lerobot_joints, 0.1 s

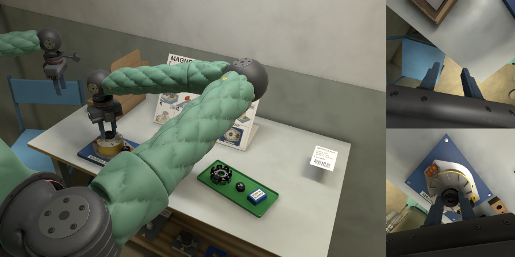R joints 99 16 -104 113 -87 75 -142, 595 135 91, 0 0 -100, 85 -53 0, 31. L joints 92 71 -90 113 91 -91 -21, 685 434 151, 0 0 -100, -90 -44 0, 44. Torso joints 601. Base. Camera -133 -546 818, 73 34 -59, 43 -90 2
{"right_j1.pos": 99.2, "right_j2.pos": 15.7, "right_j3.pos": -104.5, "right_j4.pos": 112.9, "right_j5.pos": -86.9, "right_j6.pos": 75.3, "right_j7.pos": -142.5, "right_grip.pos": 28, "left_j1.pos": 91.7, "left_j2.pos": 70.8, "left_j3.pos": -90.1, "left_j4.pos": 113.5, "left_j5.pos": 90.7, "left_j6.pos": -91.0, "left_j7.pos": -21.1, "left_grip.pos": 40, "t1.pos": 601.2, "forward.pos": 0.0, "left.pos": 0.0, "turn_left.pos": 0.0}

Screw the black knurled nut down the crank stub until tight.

{"right_j1.pos": 99.3, "right_j2.pos": 15.7, "right_j3.pos": -104.6, "right_j4.pos": 113.0, "right_j5.pos": -86.9, "right_j6.pos": 75.2, "right_j7.pos": -115.0, "right_grip.pos": 1, "left_j1.pos": 91.7, "left_j2.pos": 70.7, "left_j3.pos": -90.1, "left_j4.pos": 113.4, "left_j5.pos": 90.7, "left_j6.pos": -91.1, "left_j7.pos": -21.1, "left_grip.pos": 40, "t1.pos": 601.0, "forward.pos": 0.0, "left.pos": 0.0, "turn_left.pos": 0.0}
